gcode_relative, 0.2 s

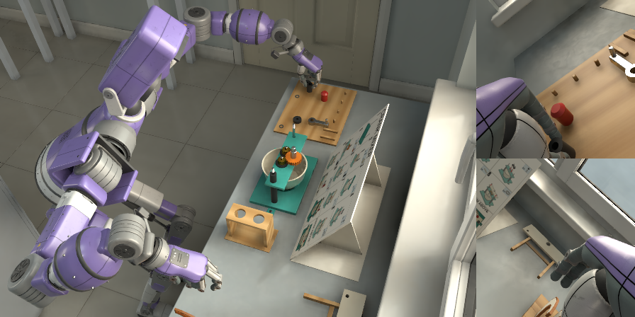R 405 -432 253, 0 0 -100, 100 9 0, 69, tips 15 5 124, 24 89 126, 6 89 126, -10 40 66. L 556 483 53, 0 0 -100, -98 19 0, 5, tips 15 -32 124, 16 -61 125, 7 -44 69, -10 -41 61. Base. Camera 696 -944 1287, -20 63 -75, 98 20 -8

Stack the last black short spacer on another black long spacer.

T2 G91 G1 X-0.9 Y-33.2 Z25.2 A0.0 B0.0 C0.0 S0.0
T2 M100 (middle) 0.1 -0.1 -1.5
T2 M100 (ring) 0.0 0.0 -1.6
